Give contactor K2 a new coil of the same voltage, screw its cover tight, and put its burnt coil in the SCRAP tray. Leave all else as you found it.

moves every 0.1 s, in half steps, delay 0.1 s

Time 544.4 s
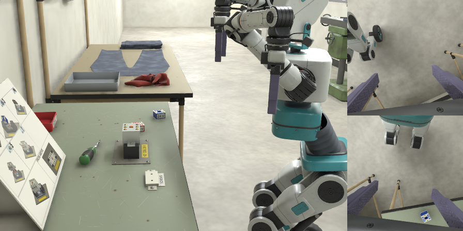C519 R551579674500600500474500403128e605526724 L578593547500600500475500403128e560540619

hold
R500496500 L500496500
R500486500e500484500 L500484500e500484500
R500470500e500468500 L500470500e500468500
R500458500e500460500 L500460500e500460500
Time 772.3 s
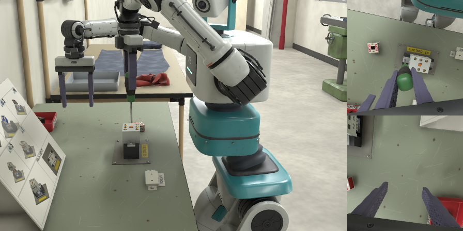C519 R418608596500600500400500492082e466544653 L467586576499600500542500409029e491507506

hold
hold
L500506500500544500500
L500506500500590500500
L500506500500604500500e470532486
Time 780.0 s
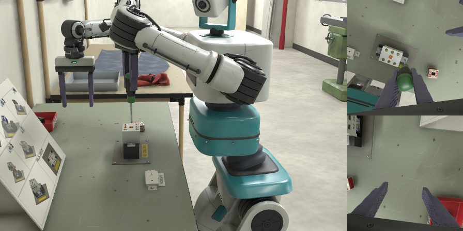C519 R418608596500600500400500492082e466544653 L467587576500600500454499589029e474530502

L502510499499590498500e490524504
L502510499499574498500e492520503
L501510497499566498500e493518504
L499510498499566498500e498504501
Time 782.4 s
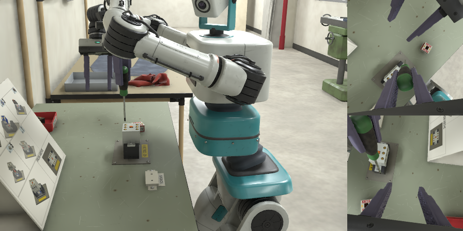C519 R441589589504589454400500492063e487549677 L460582572497594534538470588029e474539473

R557450486466498495500 L483512499555442471500e523574396
R546456488466498495500 L488504500544456473500e524562424
R534468491474498495500 L494502501526476484500e515536460
R523480495482500497500 L499500503509492495500
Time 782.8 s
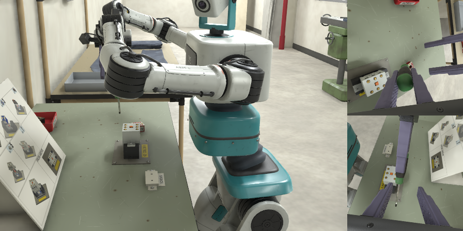C519 R453578586506574433400500491059e497553684 L456585571494576565494434575029e479552456

R511490498
hold
hold
hold
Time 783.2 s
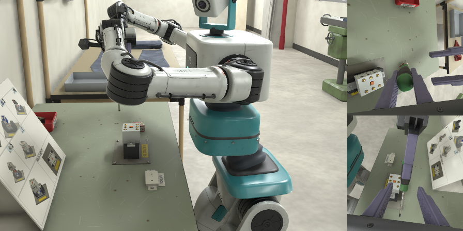C519 R455576586506571429400500491059e499553685 L456585572494575566492434574029e479552456

R501512490500498500500
R503522479501498502500
R504530469499498503500
R504536465499498503500
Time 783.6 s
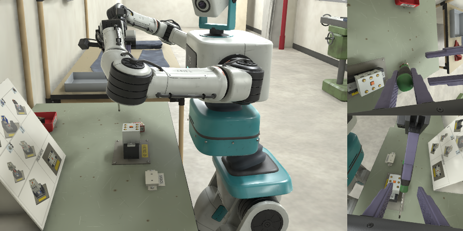C519 R455579582507571430401499490059e497554684 L456585572494575566492434574029e479552456

R503538463
R503536463
R503530470
R502520480
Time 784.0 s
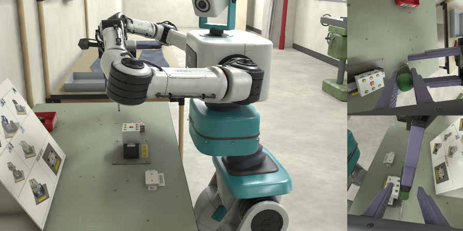C519 R456587574507571430401499489059e493555682 L456585572494575566492434574029e478552456

R502510492
hold
hold
R500500500500500500460
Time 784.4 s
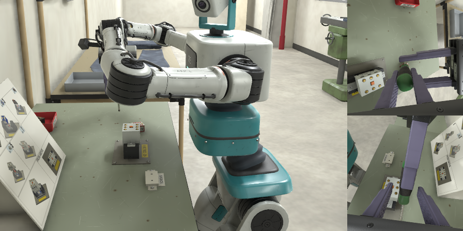C519 R456589573507571430401498489059e493555682 L456585572494575566493434574029e478552456

R500500500500500500460
R500500500500500500460
hold
R500500500500500500460
R500500500500500500466
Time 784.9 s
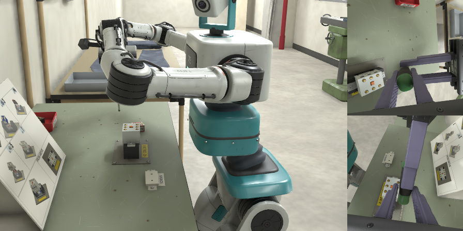C519 R456589573506571430401498489031e493555682 L457585572494575566492434574029e478552456

R500500500
hold
hold
hold
hold
L499500498500500500529
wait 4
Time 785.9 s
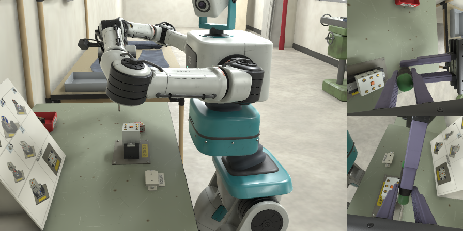C519 R456589573507571430401498489031e493555682 L456585572494575566492434574045e479552456

hold
L501500502
hold
L501494494
L501482483
L505466466
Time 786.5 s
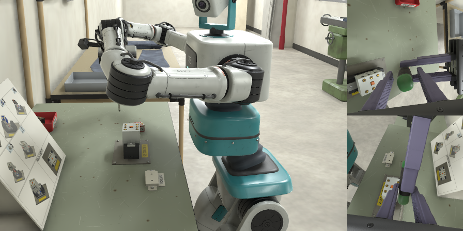C519 R456589573507571430401498489031e493555682 L456584571494575566493434574058e479552455

L508450448
L515460429496500500508e535484455
L527492415487500498500e543488448
R496504493 L538518409480502498516e544496449
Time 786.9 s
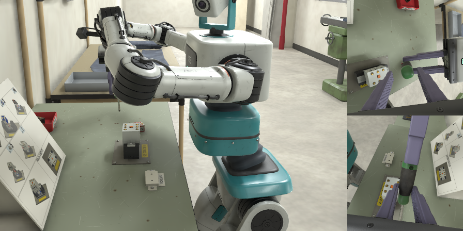C519 R456589573507571430401498489031e493555682 L458576560494575565492434575058e484550448

R489514486503500501500 L541532406476502496500e544496454
R477530474516504499500 L541538406475500497507
R466546464534508498500e425466440 L543540405472500496500
R459558457546510498500e408450409 L540540409472500496507
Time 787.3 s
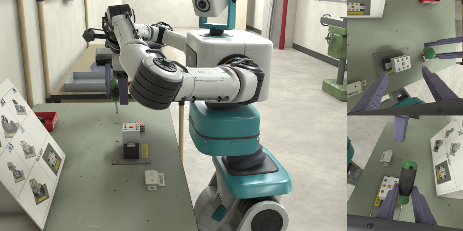C519 R453594568506577436400500491031e482552674 L468582537495586550492450586081e497549435

R454562453551510499500e407444384 L536536414472500496500
R453562451552512501500 L531528429475500497500
R452562452553514502500 L522518451480502498500
R455566457550514504500 L514512473487502498500
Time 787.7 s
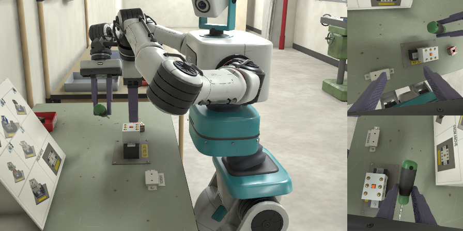C519 R443608558504595470400504500031e463541645 L475589520496594533491467594088e503549431

R461572463545512505500
R474576474534508505500 L501500497499500498503
R487578487515504502500
R495568496503502501500 L499500503
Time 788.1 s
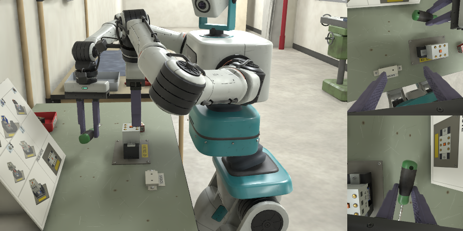C519 R435624551500600500400500508031e457544621 L476590517498596529491471595088e504549431

R500548500
R500526500
R501510502
hold
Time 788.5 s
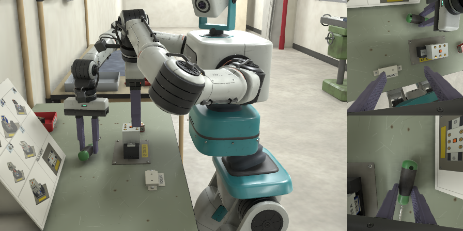C519 R435634551500600500400500508031e456548620 L476590517498596529491471595091e503549431

hold
hold
hold
R500506500
R500512500
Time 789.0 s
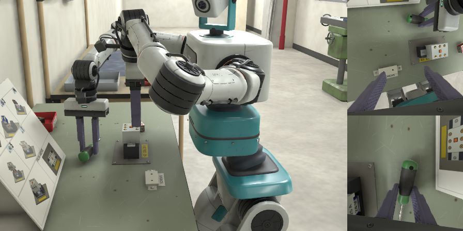C519 R435634551500600500400500509031e456548621 L476590517498596529491471595091e503549431

R500514500
R500512500
hold
R500502500500500500535
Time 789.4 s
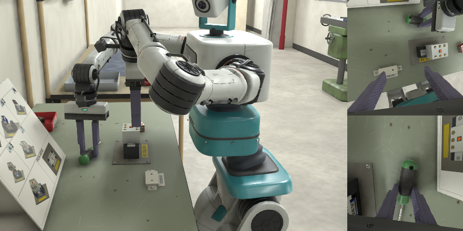C519 R435636551500600500400500509031e456549620 L476590517498596529491471595091e503549431

hold
hold
hold
hold
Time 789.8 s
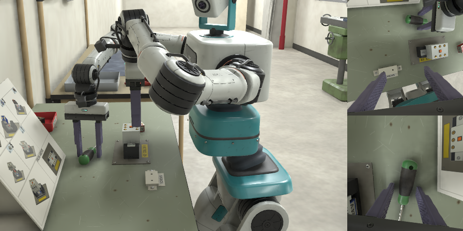C519 R435637551500600500400500508066e456549620 L476590517498596529491471595091e503549431

hold
R500498500
R500484500
R500466500
R500444500
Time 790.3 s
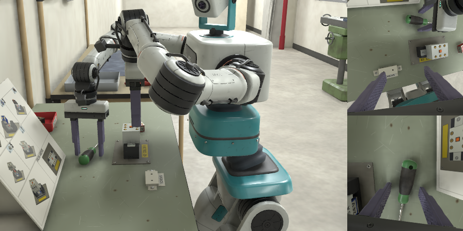C519 R435633551500600500400500509066e456547621 L476590517498596529491471595091e503549431

R501428506500500500504e510458508
R505422523
R510424543502500499510
R515440566
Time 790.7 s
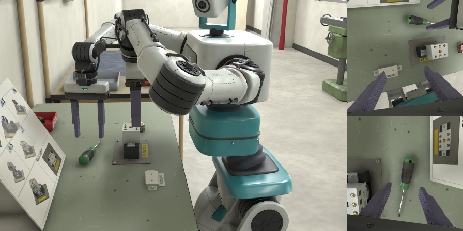C519 R436618554500600499400500509072e458540624 L476590517498596529491471595091e503549431

R517458581500500500507
R519468587
R518468586502500499505
R516470579
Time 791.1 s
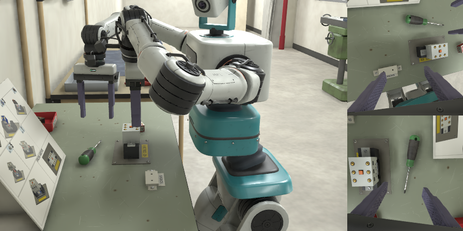C519 R440608574499600499400499509088e466535645 L476590518498596529491471595091e503549431

R515476570e535492561
R511482552
R507488534
R503494517
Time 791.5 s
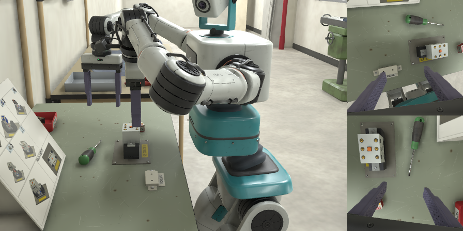C519 R443603586500600500400500509088e472534656 L476590517498596529491471595091e503549431

R500498504500500500503
R500500500
hold
hold
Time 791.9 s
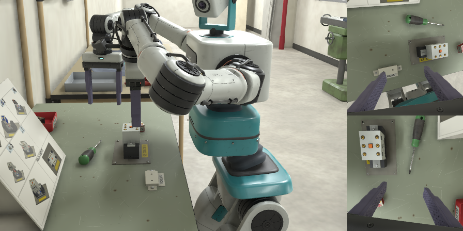C519 R443603587500600500400500508091e472534656 L476590517498596529491471595091e503549431

hold
hold
hold
hold
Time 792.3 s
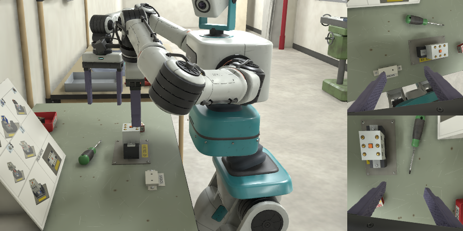C519 R443603587500600500400500509091e472534656 L476590517498596529491471595091e503549431

hold
hold
hold
hold
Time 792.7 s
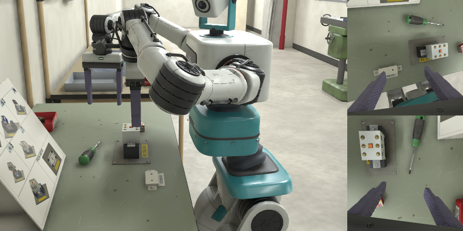C519 R443603587500600500400500509091e472534656 L476590517498596529491471595091e503549431

done
